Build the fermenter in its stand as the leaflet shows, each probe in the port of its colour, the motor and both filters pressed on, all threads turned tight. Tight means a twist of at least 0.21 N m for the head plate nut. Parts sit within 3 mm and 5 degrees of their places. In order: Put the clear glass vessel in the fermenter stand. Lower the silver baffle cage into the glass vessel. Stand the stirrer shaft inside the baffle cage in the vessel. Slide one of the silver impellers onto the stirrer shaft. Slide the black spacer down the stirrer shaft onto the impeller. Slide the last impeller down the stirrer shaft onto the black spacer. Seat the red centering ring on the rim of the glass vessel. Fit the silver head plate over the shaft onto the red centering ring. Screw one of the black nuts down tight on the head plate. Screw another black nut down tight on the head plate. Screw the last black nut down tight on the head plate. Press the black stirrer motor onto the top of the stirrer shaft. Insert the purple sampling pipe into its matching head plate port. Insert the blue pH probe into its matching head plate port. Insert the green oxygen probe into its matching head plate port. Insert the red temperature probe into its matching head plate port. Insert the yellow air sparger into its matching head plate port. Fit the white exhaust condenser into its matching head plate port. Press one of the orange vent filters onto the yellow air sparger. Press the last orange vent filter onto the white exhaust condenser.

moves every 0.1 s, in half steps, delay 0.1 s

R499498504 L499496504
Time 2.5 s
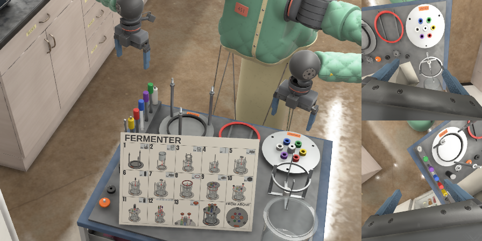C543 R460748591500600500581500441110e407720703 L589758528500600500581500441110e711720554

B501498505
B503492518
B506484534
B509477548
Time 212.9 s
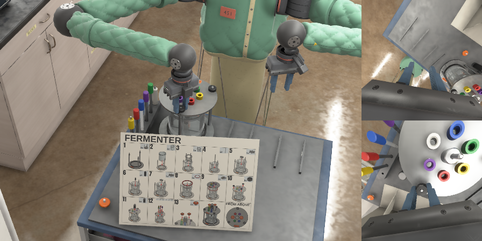C543 R502773557500600500589500546026e402730633 L584754562500600500402500479040e708719579

R501498502498602501500
R501498502500604500500
R501498502500604500500e503498495
R499498502498604501500
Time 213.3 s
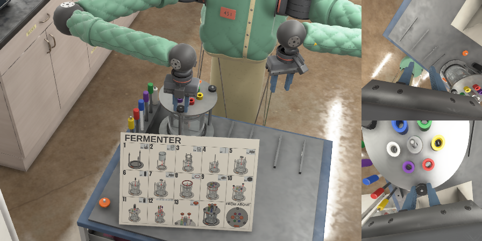C543 R502773557500600500592500462026e402728633 L584754562500600500402500479040e707719579

R499498502498604501500
R499498502500604500500e505498495
R499498502500602500500
R499498502498602501500
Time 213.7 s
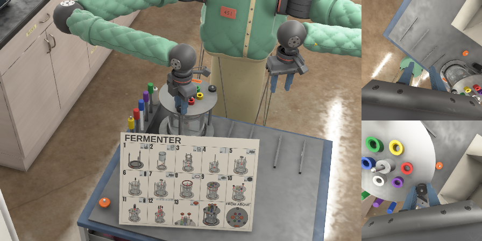C543 R502773557500600500537500407026e402726634 L584754562500600500402500479040e708719579

R499498502500602500500e505496495
R499498504500604500500
R499498504498604501500
R499498504500602500500
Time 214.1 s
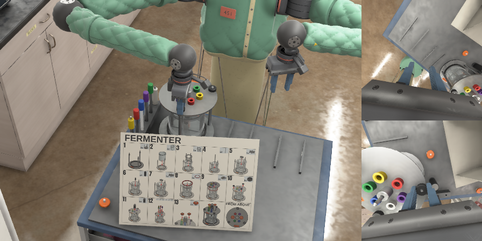C543 R502773557500600500470500405026e402725634 L584754562500600500402500479040e708719579

R499498504500604500500e505494495
R499498504500602500500
R500498506500604500500
R500498506500604500500
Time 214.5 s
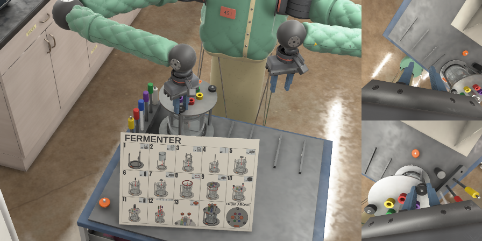C543 R502773557500600500412500453026e402723634 L584754562500600500402500479040e708718579

R500498506500606500500e505496495
R500498506500604500500
R500498506500602500500
R502498506500602500500e508494492
